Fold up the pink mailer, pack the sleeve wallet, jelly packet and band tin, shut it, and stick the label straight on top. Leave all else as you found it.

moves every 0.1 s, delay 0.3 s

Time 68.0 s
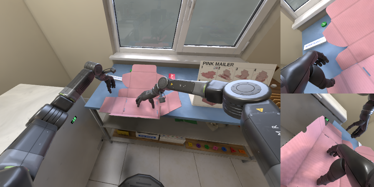C544 R507634352499600501401499514088t516494624i521598626m505596624r487599622l472599605e578558297 L445622383511598482492483402057t515489625i521417626m504417625r487416622l472414609e410586296 E506538

Rt499503500m498506502 L502499501
R503512498
Rt498503500m498506502
Rm498506502
hold
Rt498503501m497507502
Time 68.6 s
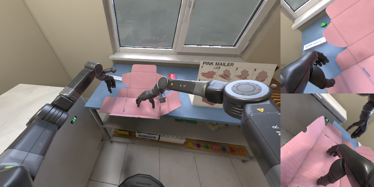C544 R508634352499600501401499514088t516494624i521599626m505597625r487599622l472599605e578558297 L446622383511598482492483402057t515489625i521417626m504417625r487416622l472414609e410586296 E506538

hold
R502513498
R502514499 L500500501
Rm497508502
hold
Rm497508501
Rt498503500m497509501
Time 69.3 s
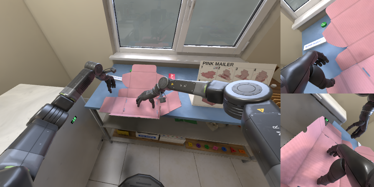C544 R508634353498600501401498514088t515495624i521598626m504597625r487599622l472599605e579558297 L446622383511598482492483402057t515489625i521417626m504417625r487416622l472414609e410586297 E506538

R501515499 L501501501
L508513500
Rt497503501 L517529499
Rm496509500 L526530498
Rm496510500 L531517497500500499500
